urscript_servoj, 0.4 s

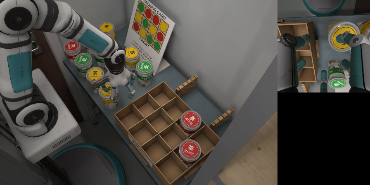R joints 0 11 139 -1 30 -33, 404 -4 186, 0 -1 -100, 83 56 0, 99, tips 0 -58 147, 55 -18 147, 34 47 147, -34 47 147, -54 -17 146. Torso joints 799. Base. Camera 121 -552 1155, 30 43 -85, 80 -60 -2
servoj([0.0065, 0.1839, 2.4229, -0.0225, 0.5317, -0.5813])
rq_move(95)
set_thumb([0.000, -0.058, 0.147])
set_index([0.055, -0.018, 0.147])
set_middle([0.034, 0.047, 0.147])
set_ring([-0.034, 0.047, 0.147])
set_little([-0.054, -0.017, 0.146])
set_torso([0.799])
set_base([0.000, 0.000, 0.0000])

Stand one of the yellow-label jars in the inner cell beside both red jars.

servoj([-0.1582, 0.1881, 2.5026, -0.0015, 0.4481, -0.4259])
rq_move(94)
set_middle([0.035, 0.048, 0.147])
set_little([-0.055, -0.017, 0.146])
